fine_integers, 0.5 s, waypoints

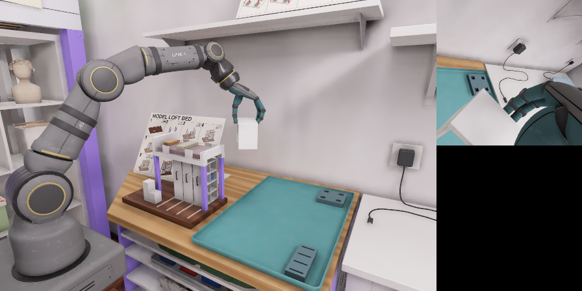R 564 -218 304, 1 -1 -100, 54 -84 1, 54, tips 12 4 105, 20 70 105, 6 70 106. Base. Camera -157 -590 438, 80 54 -26, 55 -83 -2
56425,-21839,30389,30044,8883,97,5351,1246,433,10455,1999,7043,10533,555,7044,10550,0,0,0

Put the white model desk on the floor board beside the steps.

52891,-11720,37551,30715,6224,-101,3887,1247,693,10470,1987,6927,10533,552,6921,10537,-1,4,0
